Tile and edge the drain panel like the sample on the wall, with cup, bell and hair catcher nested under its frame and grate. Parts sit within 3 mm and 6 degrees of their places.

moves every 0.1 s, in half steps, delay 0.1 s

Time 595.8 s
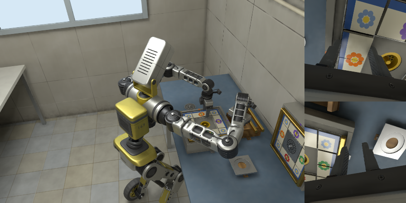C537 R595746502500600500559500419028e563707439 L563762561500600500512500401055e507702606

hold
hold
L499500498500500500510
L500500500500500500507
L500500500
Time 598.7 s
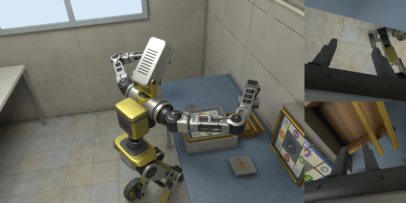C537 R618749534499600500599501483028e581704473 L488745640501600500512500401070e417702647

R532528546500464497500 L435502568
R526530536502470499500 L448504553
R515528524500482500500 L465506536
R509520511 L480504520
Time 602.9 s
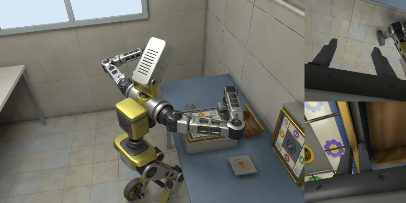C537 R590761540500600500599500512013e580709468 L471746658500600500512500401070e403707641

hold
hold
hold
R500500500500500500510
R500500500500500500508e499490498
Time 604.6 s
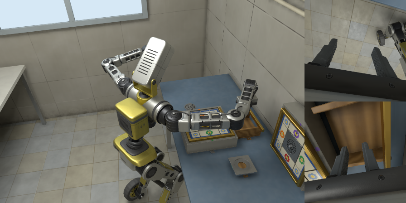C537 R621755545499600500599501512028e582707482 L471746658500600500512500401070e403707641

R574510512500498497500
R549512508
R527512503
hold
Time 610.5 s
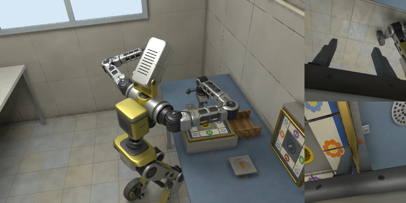C537 R556761570500600500488500599013e582708502 L471746658500600500512500401070e403707641

hold
hold
hold
R500498500500500500510
R500500500500500500508
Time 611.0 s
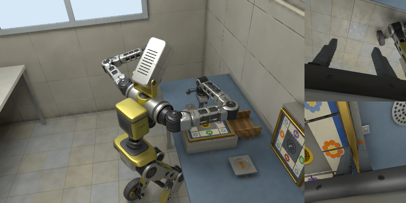C537 R556761570500600500488500599013e582709502 L471746658500600500512500401070e403707641

hold
R500500500
R500490500
R502472499
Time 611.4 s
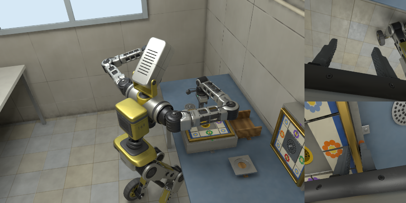C537 R556761570500600500488500599021e582708502 L471746658500600500512500401070e403707641

R507462481500504500500
R519462452500514500500
R529472427500524500488
R539482410498532501500
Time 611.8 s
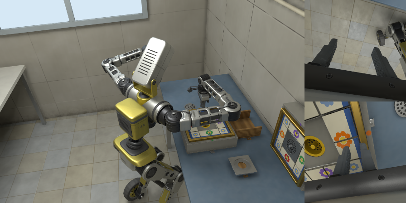C537 R560753561500600500498500600011e583705492 L471746658500600500512500401070e403707641

R542490402498536501500e496496389
R541496401500538500500e486496384
R539500399500538500500
R539504399498536501500
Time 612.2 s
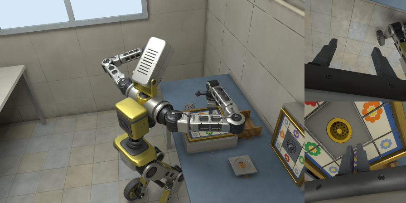C537 R569752539500600501526499597008e579705467 L471746658500600500512500401070e403707641

R541506401498536501500
R541508401499536498500
R541510401499536498500
R541512401500536500500
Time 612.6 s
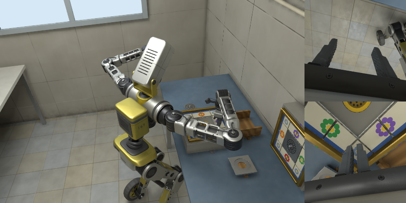C537 R577753517500600501551500586008e568708445 L471746658500600500512500401070e403707641

R541514401500538500500
R541516401497538500500
R540520403497536500500
R540524403500536500500
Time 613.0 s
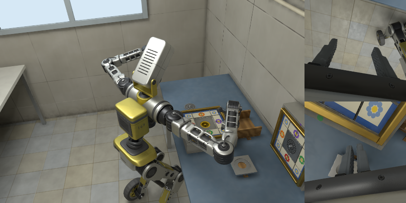C537 R586757495500600500573500568008e554709431 L471746658500600500512500401070e403707641

R540528403500536500500e445504458
R539532405500536500500e453506467
R536536413499534498500e462502475
R529542427499530498500e473500484
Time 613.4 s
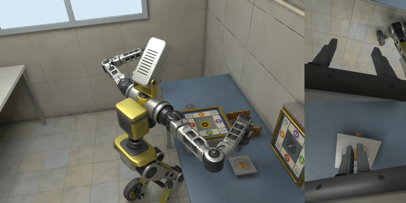C537 R594764475500600501589500546008e543710423 L471745658500600500512500401070e403707641

R522542449500520500500e485500489
R512536471500510500500e496500495
R504524489e499500498
R500510497
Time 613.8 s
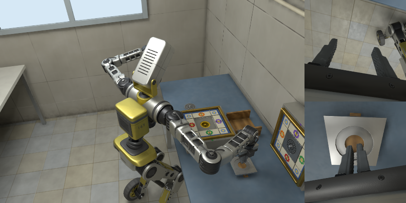C537 R597772467500600501593500537008e541710422 L471746658500600500512500401070e403707641

R500502500
hold
hold
R500508500
R497516500
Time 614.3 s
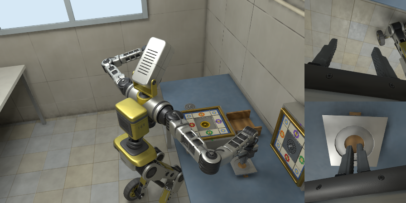C537 R597772467500600500593500537008e541710422 L471746658500600500512500401070e403707641

R497522500
R500524500
R500520500
R500510500500500500527
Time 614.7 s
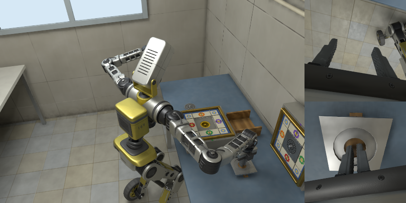C537 R597777467500600500593500537008e541710422 L471746658500600500512500401070e403707641

R502502499
hold
R502500499
hold
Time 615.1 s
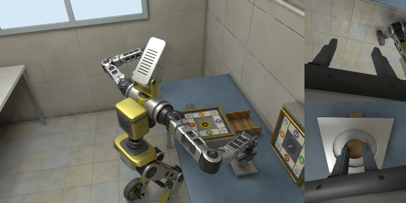C537 R597778467500600500593500537025e541710422 L471746658500600500512500401070e403707641

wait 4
R498478501
R495452507
R484428527
R474418549
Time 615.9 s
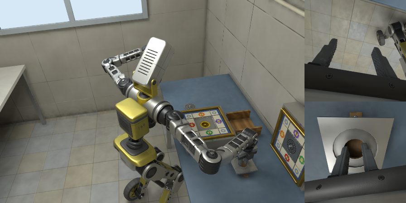C537 R596771468500600500593500537025e540709422 L471746658500600500512500401070e403707641

R463428570
R453446583
R448464593
R447474597
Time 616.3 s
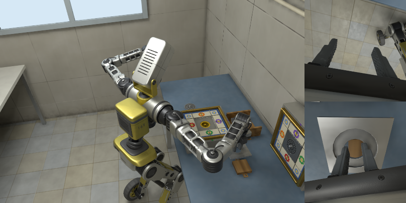C537 R588757484500600500593500537025e547709426 L471746658500600500512500401070e403707641

R447482597500500500500
R447488597
R445494598
R445498598e571490578 Le502500499
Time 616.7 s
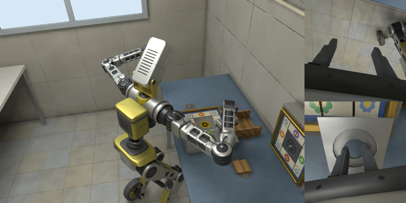C537 R576754505500600500593500537025e562709438 L471746658500600500512500401070e403707641

R447504600e569486591
R448506599
R450510589
R457512578
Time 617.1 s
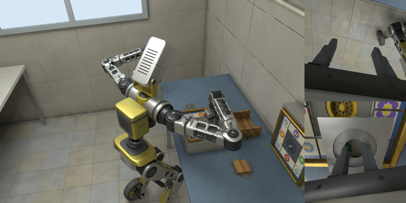C537 R564755527500600500593500537025e576707458 L471746658500600500512500401070e403707641

R469514556
R481514533
R492508515500500500500
hold
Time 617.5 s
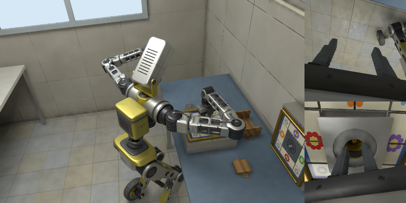C537 R559758537500600500593500537025e580708468 L471746658500600500512500401070e403707641

hold
hold
hold
hold
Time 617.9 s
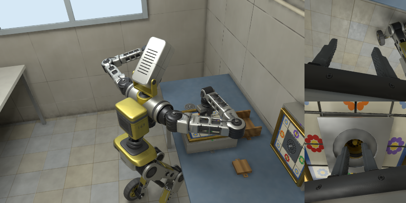C537 R559758538500600500593500537025e580708469 L471746658500600500512500401070e403707641

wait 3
R500500500
R498508501500502500500
R497518500500504500500
R497522500500504500500
R500520500
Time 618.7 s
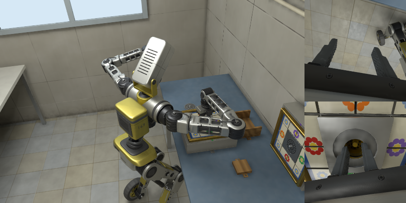C537 R558762538500600500594500535025e580710469 L471746658500600500512500401070e403707641

R500514500
R500510500
hold
hold
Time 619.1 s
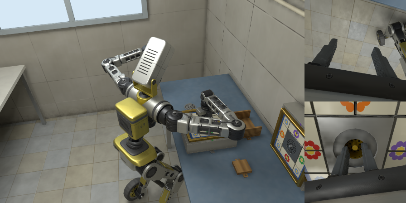C537 R558764538500600500594500535025e580711469 L471746658500600500512500401070e403707641

hold
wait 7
R500500500500500500490
R500500500500500500490
R500500500499500498495
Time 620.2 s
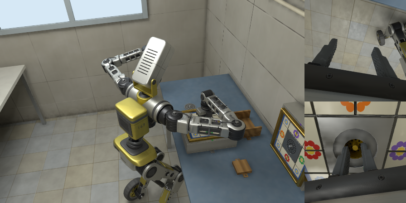C537 R558764538500600500594500535015e580711469 L471746658500600500512500401070e403707641

R500500500499500498496
R500496500
R500482503
R496470511e502480511 Le499500498
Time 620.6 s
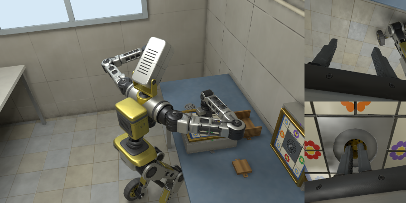C537 R558764538500600499594500535011e580711469 L471746658500600500512500401070e403707641

R490470538
R486474566500498500519
R480480587
R477486598
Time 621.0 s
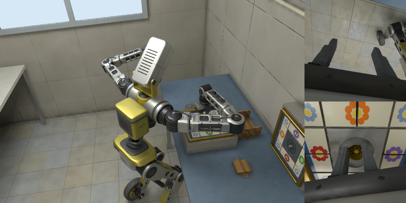C537 R556757548500600499593500535030e583707484 L471746658500600500512500401070e403707641

R475492602
R475496602503498500500
R476502600e479494601
R478508602500498500500e472492599
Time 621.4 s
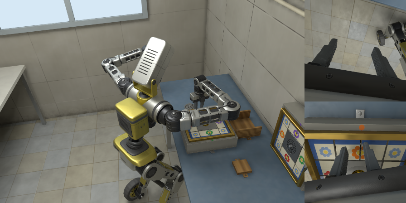C537 R551756567500600499593500536030e582706502 L471746658500600500512500401070e403707641

R478518602500498500500
R477526598
R480540592502498499500
R482552582
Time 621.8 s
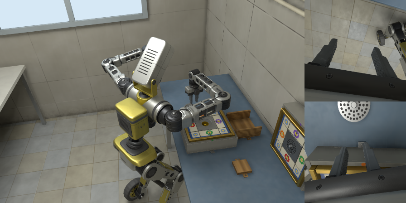C537 R546759589500600499593501537030e574707523 L471746658500600500512500401070e403707641

R486564563503498500500
R492564542
R497552521
R501534507
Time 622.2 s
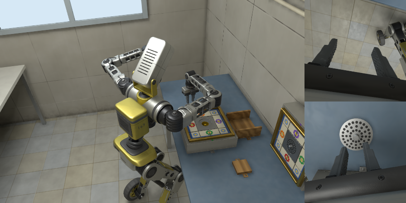C537 R543773604500600499592500538030e566715536 L471746658500600500512500401070e403707641

R500518500
hold
hold
R503504500
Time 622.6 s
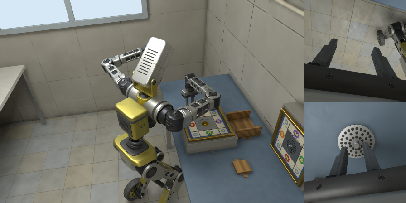C537 R543776604500600500592500538030e566716536 L471746658500600500512500401070e403707641

R503520500
R503536500
R500530500
R500514500500500500470
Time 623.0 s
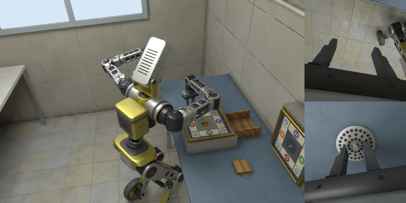C537 R543780604500600500592500538030e566718536 L471746658500600500512500401070e403707641

R500502500e498496504
R500498500e500492503
hold
hold
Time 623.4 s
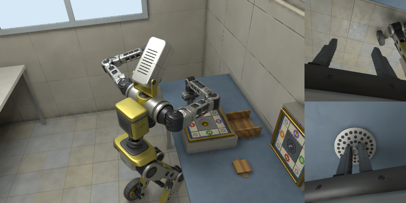C537 R543782604500600500592500538013e565718536 L471746658500600500512500401070e403707641

hold
hold
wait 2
R500478500
R500454494
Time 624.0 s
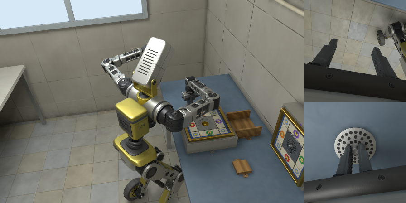C537 R543782604500600500592500538013e566718536 L471746658500600500512500401070e403707641

R504430480
R508416464
R514416446
R517428429e536456441
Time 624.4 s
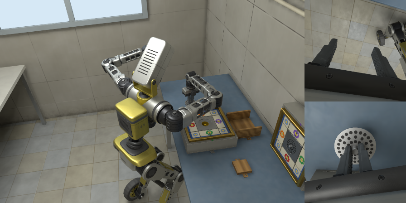C537 R544768600500600500592500538013e569712532 L471746658500600500512500401070e403707641

R520442416 Le500496497
R522454406
R522466401
R524474400
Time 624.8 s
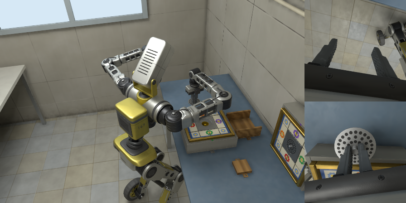C537 R548754583500600501592499538013e577704517 L471745658500600500512500401070e403706641

R524482400
R524490397498502501500
R524500394
R524508397
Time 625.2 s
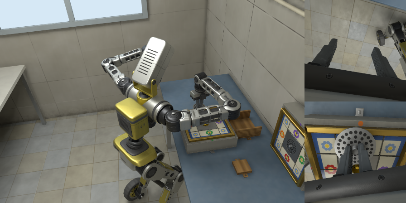C537 R554750558500600501593500538013e582704489 L471746658500600500512500401070e403706641

R522516409
R518524426
R510528451
R506524473499500498500
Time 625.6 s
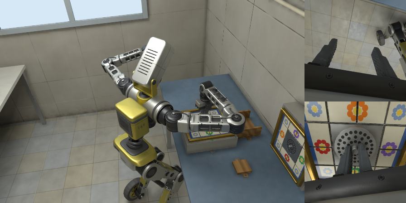C537 R558753541500600500593500538013e581707473 L471746658500600500512500401070e403706641

R502514490
hold
hold
hold
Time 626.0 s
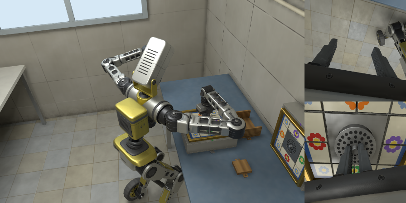C537 R558756537500600500593500538013e580708469 L471746658500600500512500401070e403706641

R501512502500502500500
R501526502
R500526500
R500516500
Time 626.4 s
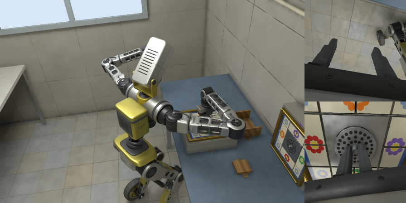C537 R558760538500600500593500537013e580709469 L471746658500600500512500401070e403706641

R500510500
R500508500
hold
hold
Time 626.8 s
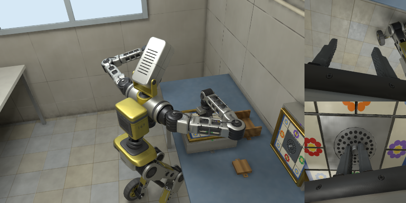C537 R558762538500600500593500537013e580711469 L471746658500600500512500401070e403706641

R500502500500500500510
hold
hold
hold
R500496500
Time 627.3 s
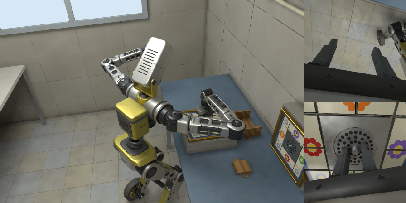C537 R558762538500600500593500537023e580711469 L471746658500600500512500401070e403706641

R500480500e500484500 Le500500500
R502462496
R514448474
R527444449500500500540
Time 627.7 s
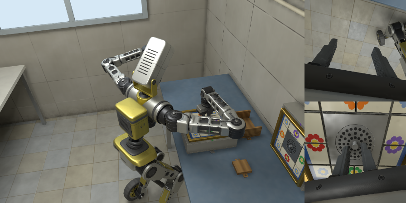C537 R560755535500600500593500537023e579707466 L471746658500600500512500401070e403706641

R539452426500500500540
R547462414500500500540
R550470408498500501515
R552476407
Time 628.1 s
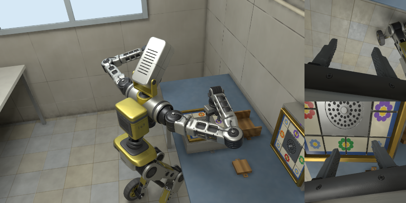C537 R569746517500600500593500537070e569706447 L471746658500600500512500401070e403706641

R550480406
R550482406
R552486404
R552490407
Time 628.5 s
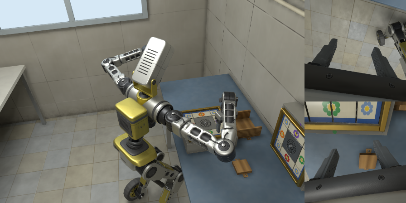C537 R580742497500600500593500537070e556708432 L471746658500600500512500401070e403706641

R547494414
R540498425e465510472
R529504445e477508483
R519506467e485504489
